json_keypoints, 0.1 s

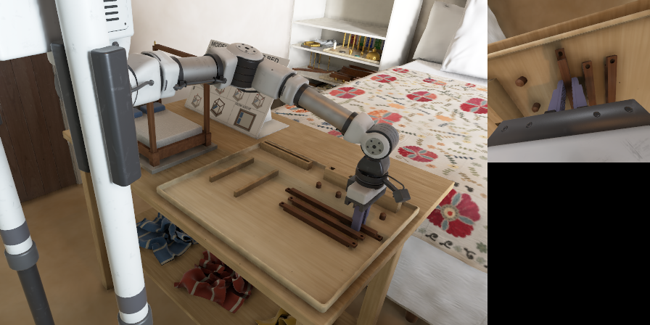R 587 -436 21, 1 0 -100, -97 26 -1, 13. Base. Camera -175 -510 571, 77 40 -49, 49 -87 5
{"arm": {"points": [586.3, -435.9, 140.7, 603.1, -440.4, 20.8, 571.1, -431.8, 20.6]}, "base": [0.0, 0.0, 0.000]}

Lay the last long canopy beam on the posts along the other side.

{"arm": {"points": [586.3, -434.7, 147.2, 599.7, -438.4, 27.3, 574.5, -431.6, 27.1]}}
